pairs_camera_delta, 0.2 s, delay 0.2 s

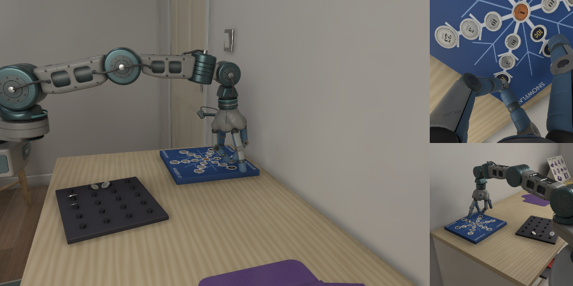R 51 44 1035, 7 94 33, 95 -16 27, 4, tips 0 -11 157, 97 0 156, 0 12 158, -97 0 156. Base. Camera 403, 3 -96 -29

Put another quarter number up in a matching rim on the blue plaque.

position x=+2 y=+0 z=+1 rotation rx=-0.4 ry=+0.2 rz=-0.6 grip=-4 thumb thumb_x=+0 thumb_y=+8 thumb_z=-5 index index_x=+0 index_y=+0 index_z=+0 middle middle_x=+0 middle_y=-13 middle_z=-8 ring ring_x=-1 ring_y=+0 ring_z=+0 | base forward=+0 left=+0 turn_left=+0.0
